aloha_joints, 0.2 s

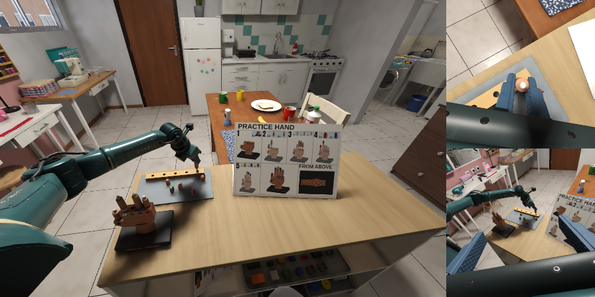R joints 56 68 1 138 -62 68 9, 299 -150 516, 42 84 -35, 90 -43 3, 110. L joints 60 48 -65 74 -113 58 7, 623 321 98, 45 -13 -88, -28 -96 0, 17. Torso joints 438. Base. Camera 113 27 581, 77 25 -59, 31 -95 0
[1.045, 0.833, -1.139, 1.293, -1.972, 1.016, 0.130, 0.15, 0.971, 1.186, 0.015, 2.404, -1.081, 1.179, 0.158, 1.00, 0.438, 0.000, 0.000, 0.000]

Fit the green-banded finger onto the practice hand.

[1.093, 0.933, -1.106, 1.455, -1.910, 1.119, 0.117, 0.00, 0.972, 1.187, 0.015, 2.405, -1.081, 1.179, 0.159, 1.00, 0.438, 0.000, 0.000, 0.000]
